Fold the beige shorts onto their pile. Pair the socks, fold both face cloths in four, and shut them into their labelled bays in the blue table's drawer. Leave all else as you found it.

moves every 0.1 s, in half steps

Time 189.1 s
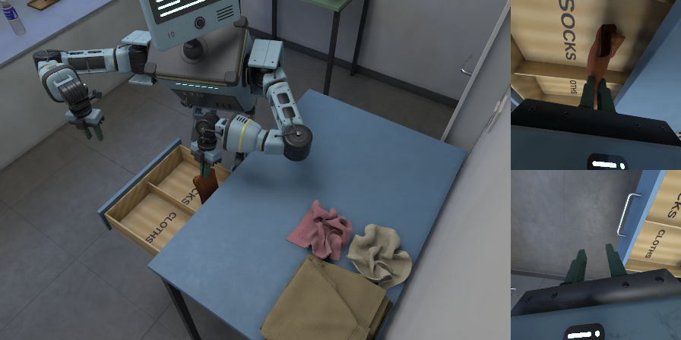C551 R343757502500600500598500480035e298719562 L441789479485595472577493437007e525741475

L477532517503508489500
L476530515503508489500
L477532517505508488500
L476530518503508489500
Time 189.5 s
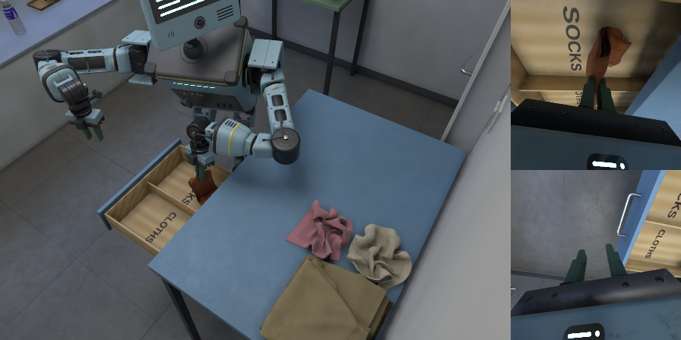C551 R343757502500600500598500480035e298719562 L437795482491596475573489432007e516743473

L476530518503508489500
L475528516503508489500
L477528517503508489500
L477528517503508489500
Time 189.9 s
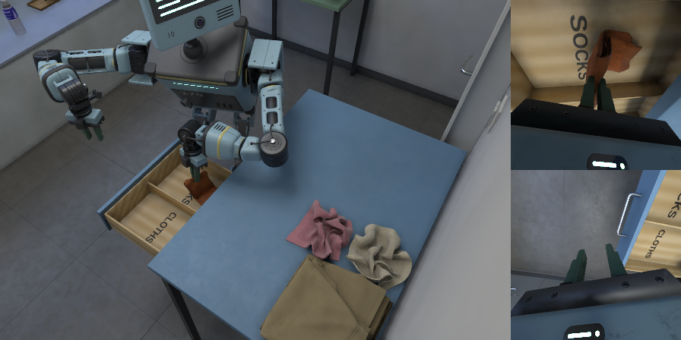C551 R343757502500600500598500480035e298719562 L431802486498597478567484427007e506746473

L476528515505510488500
L478528514506510490500
L480526513506510490500
L481526515507510492500
